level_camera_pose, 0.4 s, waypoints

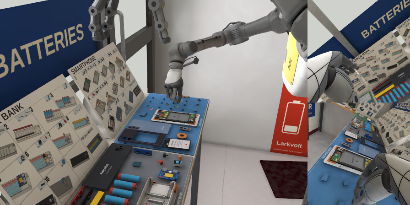R 106 572 1202, 15 98 -10, -46 -2 -89, 0, tips 18 40 122, 19 63 124, 7 47 72, -11 44 65. L -38 118 542, 0 100 0, 96 0 -27, 104, tips 9 10 133, 25 -112 135, 6 -113 135, -11 -113 131. Base. Camera 1464, 0 43 90, 100 1 0
R526643551515598490454498411000t500500500i500500500m500500500r500500500 L491529386500600500596500473104t500500500i500500500m500500500r500500500 B500500500

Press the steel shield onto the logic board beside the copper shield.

R513643536515598491460497408000t500504498i500497499 L491530385500600500596500473104
